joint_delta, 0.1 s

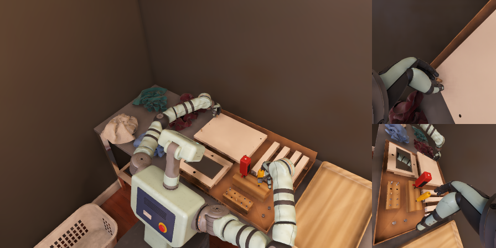R joints 86 123 -35 121 160 -83 13, 401 -300 302, 0 0 -100, 71 71 -1, 81, tips 13 -10 103, 18 89 104, 3 90 105. L joints 101 52 -71 54 93 -69 48, 777 251 100, 0 0 -100, -100 0 0, 21, tips 12 -22 105, 18 -55 105, 3 -57 105. Torso joints 109. Base. Camera -333 -604 1373, 50 52 -69, 65 -75 -9

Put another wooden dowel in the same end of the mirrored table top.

R500500500500500500500500t500500500i500500500m500500500 L513484508461512489476499t500500500i500498500m500500500 B500500500
